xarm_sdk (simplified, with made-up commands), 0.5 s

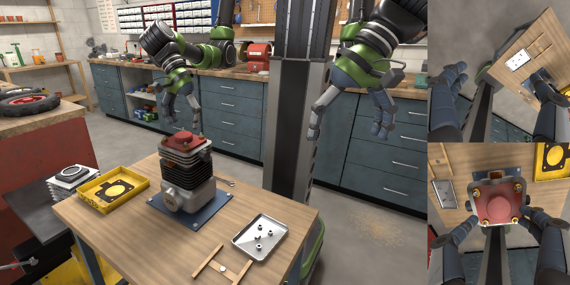R 549 -98 291, 1 -1 -100, -1 -100 1, 70, tips 0 -45 145, 12 43 147, -12 43 146. L 540 330 355, 0 0 -100, 61 -79 0, 110, tips 0 65 146, 12 -62 147, -12 -63 147. Base. Camera 1027 395 549, -70 -56 -44, -61 79 -4
right.set_servo_cartesian([548.9, -98.1, 290.6, 179.2, -0.8, -0.7])
right.set_gripper_position(473)
right.move_thumb(0.0, -44.7, 145.3)
right.move_index(11.5, 42.7, 146.8)
right.move_middle(-11.5, 42.5, 146.5)
left.set_servo_cartesian([539.5, 330.2, 354.8, -179.9, -0.1, 37.7])
left.set_gripper_position(740)
left.move_thumb(0.0, 64.7, 146.3)
left.move_index(11.5, -61.9, 147.1)
left.move_middle(-11.5, -62.6, 147.3)
base.move(0.0, 0.0, 0.0)

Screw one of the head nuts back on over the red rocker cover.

right.set_servo_cartesian([548.8, -98.2, 290.7, 179.2, -0.8, -0.7])
right.set_gripper_position(475)
right.move_thumb(0.0, -44.8, 145.3)
right.move_index(11.5, 43.1, 146.9)
right.move_middle(-11.5, 42.9, 146.5)
left.set_servo_cartesian([540.0, 278.2, 245.7, -180.1, -0.3, 53.0])
left.set_gripper_position(472)
left.move_thumb(0.0, 43.7, 145.6)
left.move_index(11.5, -39.8, 146.4)
left.move_middle(-11.5, -41.7, 146.5)
base.move(0.1, -0.1, 0.0)
